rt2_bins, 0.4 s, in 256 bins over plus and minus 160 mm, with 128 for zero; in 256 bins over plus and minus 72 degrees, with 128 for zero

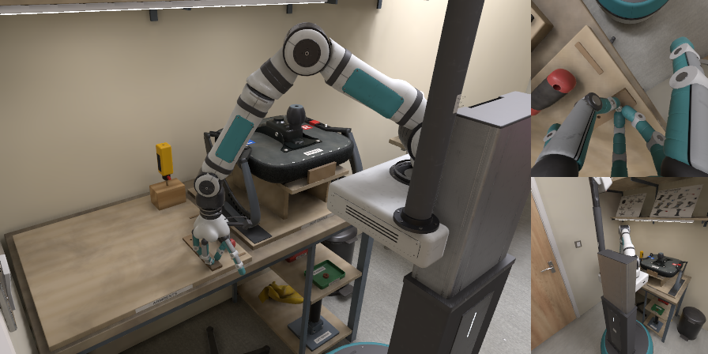R 399 408 44, 0 0 -100, 0 100 0, 8, tips 0 -13 146, 101 -33 138, 7 9 146, -7 10 146, -102 -33 138. Base. Camera -426 854 791, 71 -54 -46, -60 -80 2

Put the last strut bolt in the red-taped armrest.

0 129 128 147 128 128 128 248 128 128 128 128 128 128 128 128 128 128 128 128 128 128 128 128 128 128
